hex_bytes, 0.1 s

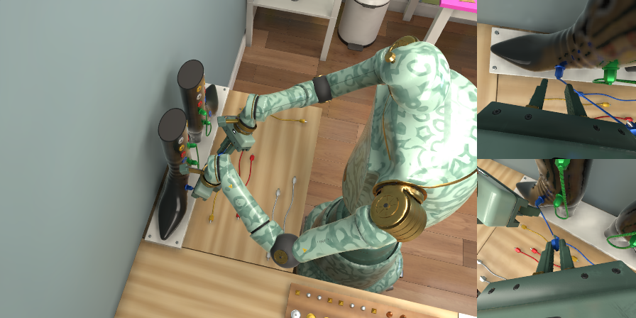R -30 1315 740, -50 82 -29, -50 0 87, 12. L -107 1355 633, -36 93 13, 34 0 94, 34. Base. Camera 1459, 1 88 48, 100 -2 0

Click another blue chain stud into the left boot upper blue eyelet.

84C7DB7F27B38338E1FF67417D87817C1825886B02800800800
